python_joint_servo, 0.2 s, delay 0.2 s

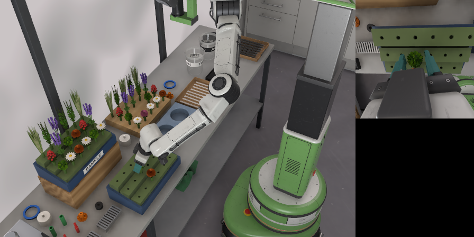R joints -121 71 117 64 -101 -45 52, 456 536 889, 34 6 -94, 18 -98 0, 50. Torso joints 592. Base. Camera -285 1319 2192, 40 -59 -70, -85 -52 -5
arm.servo_j([-2.117, 1.245, 2.034, 1.120, -1.768, -0.778, 0.907])
arm.gripper.move(0.050)
torso.move(0.592)
base.move(0.000, 0.000, 0.000)

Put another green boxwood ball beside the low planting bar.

arm.servo_j([-2.140, 1.350, 2.052, 1.271, -1.775, -0.770, 0.789])
torso.move(0.593)
